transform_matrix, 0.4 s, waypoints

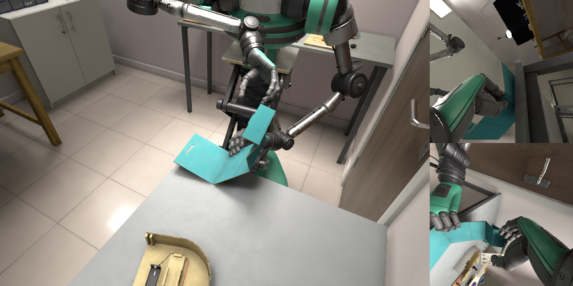R 421 99 1009, 89 -9 -45, 0 98 -21, 50, tips 15 14 124, 21 79 125, 4 79 125, -13 79 122, -28 81 110. L 465 72 820, 99 -12 3, 13 88 -45, 0, tips 16 -41 124, 20 -54 126, 4 -50 125, -12 -46 122, -28 -49 109. Base. Camera 1034 248 1405, -68 -29 -67, -40 92 1
right matrix: -0.458 -0.004 0.889 0.421 -0.187 0.978 -0.092 0.099 -0.869 -0.208 -0.449 1.009; gripper: 0.050; thumb: 0.015 0.014 0.124; index: 0.021 0.079 0.125; middle: 0.004 0.079 0.125; ring: -0.013 0.079 0.122; little: -0.028 0.081 0.110
left matrix: -0.028 0.125 0.992 0.465 -0.449 0.885 -0.125 0.072 -0.893 -0.449 0.031 0.820; gripper: 0.000; thumb: 0.016 -0.041 0.124; index: 0.020 -0.054 0.126; middle: 0.004 -0.050 0.125; ring: -0.012 -0.046 0.122; little: -0.028 -0.049 0.109
base: 0.000 0.000 0.000

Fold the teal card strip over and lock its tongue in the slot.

right matrix: -0.357 -0.020 0.934 0.411 -0.233 0.970 -0.069 0.106 -0.905 -0.242 -0.351 1.011; little: -0.028 0.080 0.109
left matrix: -0.017 0.130 0.991 0.464 -0.270 0.954 -0.129 0.069 -0.963 -0.270 0.019 0.823; thumb: 0.018 -0.072 0.108; index: 0.019 -0.030 0.115; middle: 0.005 -0.043 0.121; ring: -0.012 -0.043 0.120; little: -0.028 -0.050 0.109
